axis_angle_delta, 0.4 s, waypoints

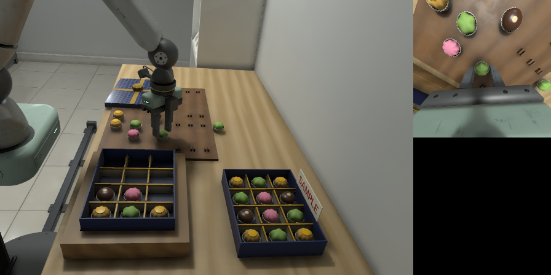R 472 22 42, 0 0 -100, 70 71 0, 36. Base. Camera 491 -796 528, 12 84 -52, 99 -8 8

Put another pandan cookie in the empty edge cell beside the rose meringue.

position: 0.0 0.0 0.4; gripper: 3.1
base: 0.0 0.0 0.0
